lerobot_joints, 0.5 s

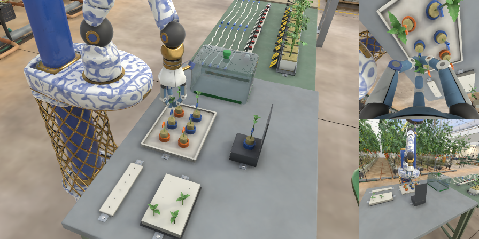R joints -23 14 -30 136 13 33 32, 367 -28 113, 0 0 -100, 65 -76 0, 0, tips 0 -7 147, 7 4 146, -7 4 146. Torso joints 589. Base. Camera 726 -745 719, -32 69 -65, 90 43 3
{"j1.pos": -22.8, "j2.pos": 14.2, "j3.pos": -30.1, "j4.pos": 135.9, "j5.pos": 12.7, "j6.pos": 32.6, "j7.pos": 32.5, "grip.pos": 0, "thumb_x.pos": 0.0, "thumb_y.pos": -7.1, "thumb_z.pos": 146.5, "index_x.pos": 7.2, "index_y.pos": 4.3, "index_z.pos": 145.9, "middle_x.pos": -6.6, "middle_y.pos": 3.6, "middle_z.pos": 146.2, "t1.pos": 588.8, "forward.pos": 0.0, "left.pos": 0.0, "turn_left.pos": 0.0}

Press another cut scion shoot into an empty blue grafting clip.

{"j1.pos": -22.3, "j2.pos": 15.1, "j3.pos": -29.5, "j4.pos": 136.0, "j5.pos": 13.7, "j6.pos": 31.6, "j7.pos": 31.6, "grip.pos": 0, "thumb_x.pos": 0.0, "thumb_y.pos": -4.2, "thumb_z.pos": 145.2, "index_x.pos": 4.1, "index_y.pos": 2.1, "index_z.pos": 144.0, "middle_x.pos": -3.9, "middle_y.pos": 1.7, "middle_z.pos": 145.1, "t1.pos": 588.8, "forward.pos": 0.1, "left.pos": 0.1, "turn_left.pos": 0.0}
